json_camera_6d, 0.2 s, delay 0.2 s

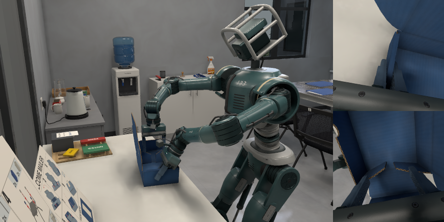R -60 184 1454, 2 97 25, -97 8 -23, 83. L -39 274 1262, -55 83 10, -21 -26 94, 9. Base. Camera 635, -2 -97 -26
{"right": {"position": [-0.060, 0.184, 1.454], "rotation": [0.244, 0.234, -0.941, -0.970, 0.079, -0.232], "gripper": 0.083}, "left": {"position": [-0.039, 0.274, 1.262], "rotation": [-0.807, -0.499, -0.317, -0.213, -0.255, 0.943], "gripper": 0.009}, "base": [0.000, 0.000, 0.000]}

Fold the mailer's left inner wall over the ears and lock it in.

{"right": {"position": [-0.059, 0.197, 1.460], "rotation": [0.245, 0.242, -0.939, -0.969, 0.092, -0.229], "gripper": 0.084}, "left": {"position": [-0.040, 0.306, 1.268], "rotation": [-0.816, -0.494, -0.300, -0.220, -0.216, 0.951], "gripper": 0.006}, "base": [0.000, 0.000, 0.000]}
